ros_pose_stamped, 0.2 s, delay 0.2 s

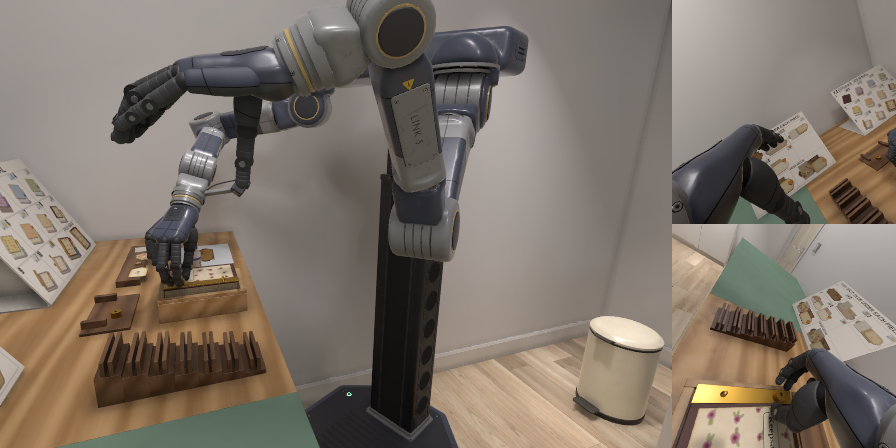R 502 -119 81, 9 7 -99, 78 61 11, 24, tips 15 27 124, 24 66 126, 6 66 125, -10 40 65, -22 39 59. L 599 177 338, 20 -45 -87, -73 52 -44, 96, tips 15 12 123, 21 -106 124, 4 -106 125, -13 -107 122, -28 -104 102. Base. Camera 781 568 371, -69 -67 -25, -70 71 2
right_pose: {position: {x: 0.5018, y: -0.1189, z: 0.0808}, orientation: {x: 0.439, y: 0.897, z: 0.049, w: 0.024}}
right_gripper: {position: 0.0238}
right_thumb: {thumb_x: 0.0149, thumb_y: 0.0271, thumb_z: 0.1243}
right_index: {index_x: 0.0241, index_y: 0.0660, index_z: 0.1257}
right_middle: {middle_x: 0.0065, middle_y: 0.0660, middle_z: 0.1253}
right_ring: {ring_x: -0.0102, ring_y: 0.0403, ring_z: 0.0646}
right_little: {little_x: -0.0215, little_y: 0.0391, little_z: 0.0592}
left_pose: {position: {x: 0.5991, y: 0.1770, z: 0.3379}, orientation: {x: 0.420, y: -0.871, z: 0.256, w: 0.007}}
left_gripper: {position: 0.0960}
left_thumb: {thumb_x: 0.0150, thumb_y: 0.0120, thumb_z: 0.1231}
left_index: {index_x: 0.0211, index_y: -0.1056, index_z: 0.1242}
left_middle: {middle_x: 0.0040, middle_y: -0.1062, middle_z: 0.1253}
left_ring: {ring_x: -0.0126, ring_y: -0.1069, ring_z: 0.1215}
left_little: {little_x: -0.0281, little_y: -0.1044, little_z: 0.1022}
base: {forward: 0.0000, left: 0.0000, turn_left: 0.000}

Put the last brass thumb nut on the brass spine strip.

right_pose: {position: {x: 0.5033, y: -0.1198, z: 0.0922}, orientation: {x: 0.447, y: 0.893, z: 0.049, w: 0.024}}
right_gripper: {position: 0.0268}
right_thumb: {thumb_x: 0.0149, thumb_y: 0.0261, thumb_z: 0.1243}
right_index: {index_x: 0.0241, index_y: 0.0680, index_z: 0.1257}
right_middle: {middle_x: 0.0065, middle_y: 0.0680, middle_z: 0.1253}
right_ring: {ring_x: -0.0102, ring_y: 0.0404, ring_z: 0.0653}
right_little: {little_x: -0.0215, little_y: 0.0389, little_z: 0.0593}
left_pose: {position: {x: 0.5992, y: 0.1770, z: 0.3378}, orientation: {x: 0.420, y: -0.871, z: 0.256, w: 0.007}}
